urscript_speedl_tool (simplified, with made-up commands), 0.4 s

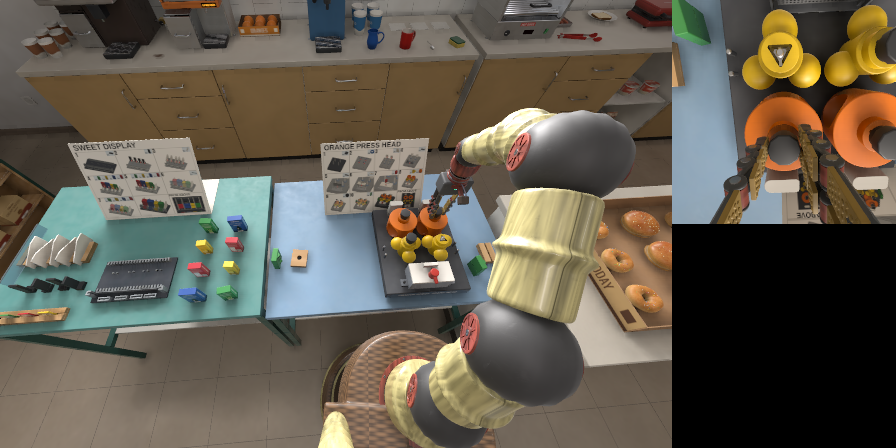R 367 756 535, 0 100 1, -100 0 -6, 34. Base. Camera 926, 0 85 53, 100 0 0

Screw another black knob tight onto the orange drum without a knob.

speedl(in_tool([0.000, 0.000, 0.000, 0.01, 0.00, 2.17]), a=5)
rq_move(207)
set_base([0.000, 0.000, 0.000])
